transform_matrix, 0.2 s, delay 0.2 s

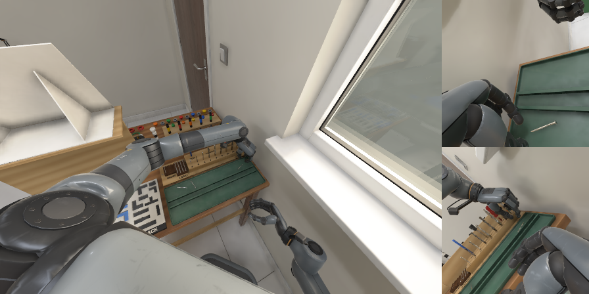R 364 -19 57, -9 98 -17, 99 6 -16, 30, tips 17 23 123, 26 70 125, 6 70 124, -15 70 121. L 611 79 50, 14 14 -98, 6 99 15, 9, tips 16 -29 124, 25 -65 125, 6 -44 75, -13 -40 67. Base. Head 20 48. Camera 124 27 665, 63 23 -74, 34 -94 0
right matrix: 0.148 0.985 -0.085 0.364 0.186 0.057 0.981 -0.019 0.971 -0.161 -0.175 0.057; gripper: 0.030; thumb: 0.017 0.023 0.123; index: 0.026 0.070 0.125; middle: 0.006 0.070 0.124; ring: -0.015 0.070 0.121
left matrix: -0.988 0.059 0.144 0.611 0.079 0.988 0.137 0.079 -0.134 0.146 -0.980 0.050; gripper: 0.009; thumb: 0.016 -0.029 0.124; index: 0.025 -0.065 0.125; middle: 0.006 -0.044 0.075; ring: -0.013 -0.040 0.067
base: 0.000 0.000 0.000
head: 0.352 0.838

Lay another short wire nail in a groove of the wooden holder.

right gripper: 0.031; thumb: 0.017 0.023 0.124; middle: 0.006 0.070 0.125
left matrix: -0.988 0.060 0.144 0.611 0.080 0.987 0.137 0.079 -0.134 0.146 -0.980 0.050; gripper: 0.055; thumb: 0.017 0.007 0.123; index: 0.028 -0.100 0.125; middle: 0.006 -0.044 0.074
